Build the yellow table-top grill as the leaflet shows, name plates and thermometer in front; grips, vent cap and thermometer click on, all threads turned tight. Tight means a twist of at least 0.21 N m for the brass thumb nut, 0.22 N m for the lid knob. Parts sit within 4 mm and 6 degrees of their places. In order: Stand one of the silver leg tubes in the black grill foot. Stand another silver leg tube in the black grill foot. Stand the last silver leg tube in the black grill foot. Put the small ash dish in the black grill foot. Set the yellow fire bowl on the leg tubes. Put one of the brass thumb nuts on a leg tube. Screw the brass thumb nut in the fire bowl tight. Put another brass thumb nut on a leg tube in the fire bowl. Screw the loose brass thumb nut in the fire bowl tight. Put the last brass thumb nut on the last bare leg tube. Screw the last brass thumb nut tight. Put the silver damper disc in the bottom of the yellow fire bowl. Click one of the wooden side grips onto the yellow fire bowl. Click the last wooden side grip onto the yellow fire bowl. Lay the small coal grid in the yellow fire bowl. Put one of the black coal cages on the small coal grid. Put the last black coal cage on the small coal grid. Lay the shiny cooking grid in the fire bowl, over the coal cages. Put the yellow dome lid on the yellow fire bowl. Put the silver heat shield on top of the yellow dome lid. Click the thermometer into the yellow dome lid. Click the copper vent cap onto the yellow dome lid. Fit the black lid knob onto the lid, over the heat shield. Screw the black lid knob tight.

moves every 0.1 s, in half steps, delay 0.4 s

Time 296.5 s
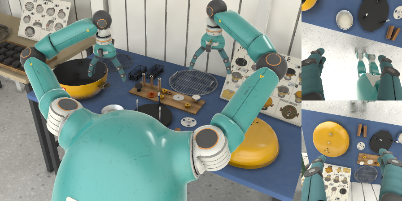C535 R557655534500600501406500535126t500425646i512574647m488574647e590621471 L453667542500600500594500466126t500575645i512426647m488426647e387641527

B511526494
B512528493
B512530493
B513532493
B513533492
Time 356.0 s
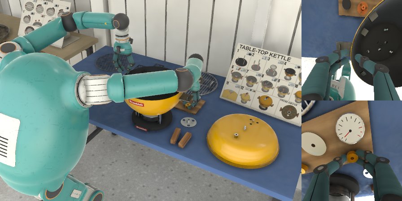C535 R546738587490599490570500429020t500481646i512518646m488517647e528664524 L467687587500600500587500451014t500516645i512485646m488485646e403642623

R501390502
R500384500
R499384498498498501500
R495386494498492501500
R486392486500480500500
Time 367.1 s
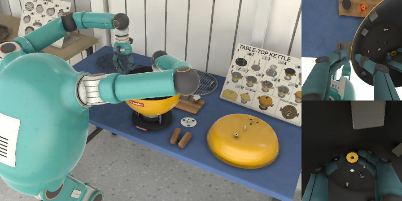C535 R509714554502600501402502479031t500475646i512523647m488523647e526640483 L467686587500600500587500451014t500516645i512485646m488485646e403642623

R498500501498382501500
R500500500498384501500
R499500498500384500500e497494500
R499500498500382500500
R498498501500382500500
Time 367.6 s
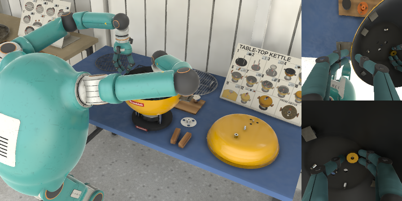C535 R509714554502600501486501401032t500475646i512524647m488524647e527641483 L467687587500600500587500451014t500516645i512485646m488485646e403642623

R499500498497382500500
R499502498497382500500
R500500500498382501500
R502500499498382501500
R500500497500382500500
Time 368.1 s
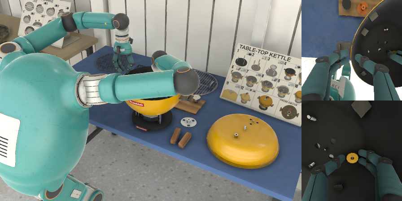C535 R509714554502600501583499444032t500475646i512524647m488524647e526640483 L467687587500600500587500451014t500516645i512485646m488485646e403642623

R502500499500382500500
R500500500498382501500e500496500
R500500500498382501500
R500500500500382500500
R502500499500390500500
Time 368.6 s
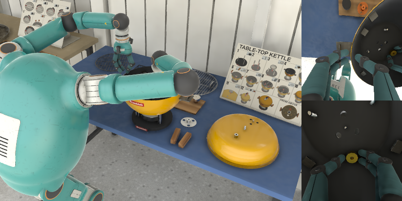C535 R509714554502600501587498549032t500475646i512524647m488524647e527641483 L467687587500600500587500451014t500516645i512485646m488485646e403642623

R502500499499432498500
R500500500499476498500
hold
hold
R500500500500502500500t500505500i500495500m500495500
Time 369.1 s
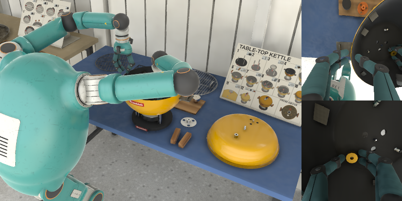C535 R509714554502600501496499600032t500475646i512524647m488524647e526641482 L467687587500600500587500451014t500516645i512485646m488485646e403642623

R500500500500504500500t500506500i500494500m500494500
R500500500500508500500t500506500i500494500m500494500
R500500500501510502500i500494500m500494500
R501500502501518502500t500500499i500498499m500494499
R500500500500534500500t500504499i500497499m500497499
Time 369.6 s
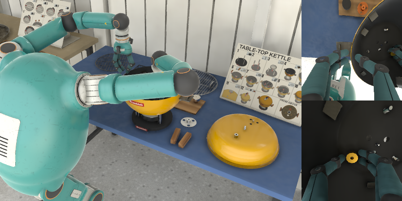C535 R509714553502600500486500599030t500476646i512523647m488523647e527641483 L467687587500600500587500451014t500516645i512485646m488485646e403642623

R500500500500564500500t500511496i500493497m500495497
R497500500500592500500t500517494i500489496m500491496
R498500501500604500500t500518493i500487495m500489496e500494503
R498500501502606499500
R498500501502608499500t500516494
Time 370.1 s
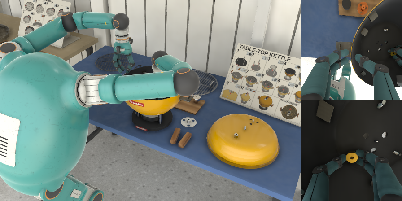C535 R509714554502600501503499600022t500479646i512518647m488517647e527641483 L467687587500600500587500451014t500516645i512485646m488485646e403642623

R500500503503608500500
R500500503501608502500
R500500503500608500500
R500500503500606500500
R500500503502606499500
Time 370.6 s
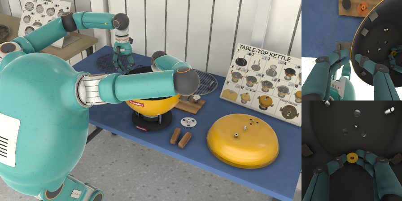C535 R509715553502600500576498565019t500481646i512518647m488516646e526640483 L467687587500600500587500451014t500516645i512485646m488485646e403642623

R501500502502608499500
R501500502502608499500
R501500502502608499500e498492504
R501500502500608500500
R501500502500608500500
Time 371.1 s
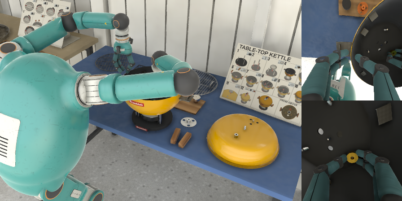C535 R509715554502600500592499460019t500481646i512518647m488517646e527641483 L467687587500600500587500451014t500516645i512485646m488485646e403642623

R503500500502608499500
R503500500502608499500
R503500500502606499500
R503500500500606500500
R502500499501608502500
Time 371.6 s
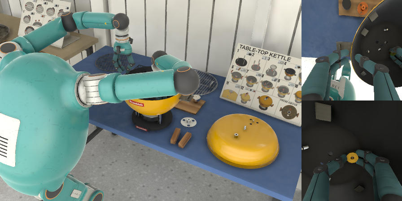C535 R509715554502600500514500401019t500481645i512518647m488517646e527640484 L467687587500600500587500451014t500516645i512485646m488485646e403642623

R502500499502608499500
R502500499502608499500
R500500500500608500500
R500500500500608500500
R499500498502608499500
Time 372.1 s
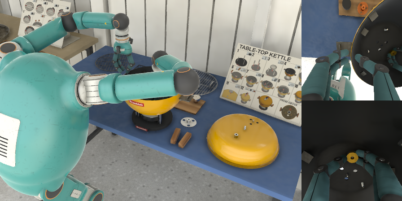C535 R509715554501600500423501436019t500481645i512518647m488517646e527641483 L467687587500600500587500451014t500516645i512485646m488485646e403642623

R499500498502606499500e497490497
R499500498501606502500
R499500498500600500500
R500500500500564500500
hold
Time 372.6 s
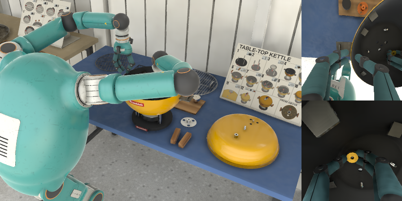C535 R510715554502600500402502522019t500481646i512518647m488517646e527641483 L467687587500600500587500451014t500516645i512485646m488485646e403642623

hold
hold
hold
R498500501500492500500t500512496i500490497m500492498
R498500501500478500500t500504499i500497499m500497499
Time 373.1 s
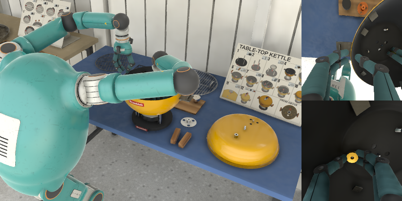C535 R509715554502600500446500584019t500481646i512518647m488516646e526640483 L467686587500600500587500451014t500516645i512485646m488485646e403642623

R500500500500440500500t500499500i500501500m500501500
R500500500500404500500t500498500i500502500m500503500
R501500502499386498500t500497500i500503500m500504500
R501500502499382498500t500496500i500504500m500504500
R500500500498382501500i500504500m500506500
R500500500498382501500m500504500
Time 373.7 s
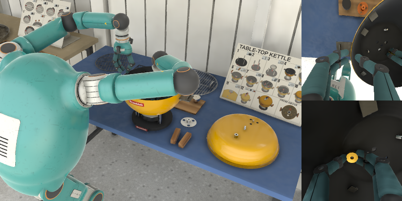C535 R509715554502600501435501576020t500480646i512518647m488516646e526640483 L467687587500600500587500451014t500516645i512485646m488485646e403642623

R498500501499382498500
R498500501499382498500
R498500501498384501500e500494503
R500500500498382501500
R500498503500382500500
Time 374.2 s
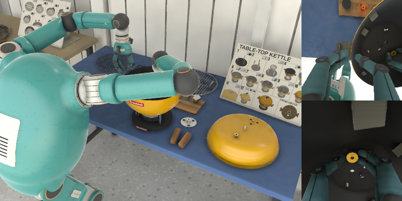C535 R510715554502600501405502469031t500475646i512524647m488523647e527641483 L467687587500600500587500451014t500516645i512485646m488485646e403642623

R500502500500382500500
R499500498500382500500
R499500498499382498500
R499500498497382500500
R500500500498382501500
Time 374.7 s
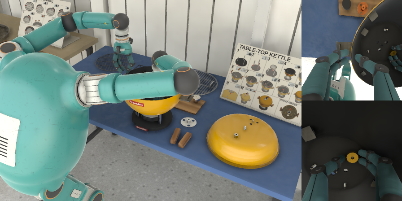C535 R509715554502600501486501401032t500475646i512524647m488524647e527640483 L467687587500600500587500451014t500516645i512485646m488485646e403642623

R500500500498382501500
R499500498500382500500
R499500498500384500500e497492497
R502500499500384500500
R500498500498382501500
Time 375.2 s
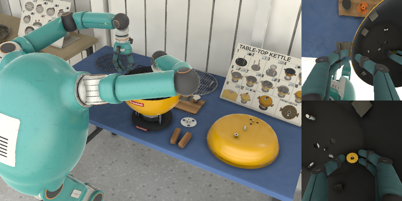C535 R509715554502600500583499444032t500475646i512524647m488524647e527641483 L467687587500600500587500451014t500516645i512485646m488485646e403642623

R500500497497382500500
R502500499500382500500
R502500499498382501500
R501500502497382500500
R500502500500390500500
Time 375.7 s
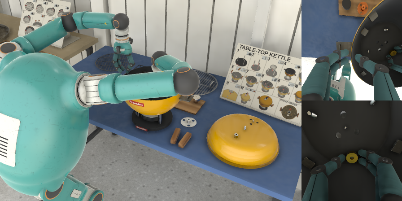C535 R509715554502600501592498539032t500475646i512524647m488524647e526641483 L467687587500600500587500451014t500516645i512485646m488485646e403642623

R500500500500432500500
R500498500500476500500
hold
hold
R500502500500502500500t500506500i500495500m500496500
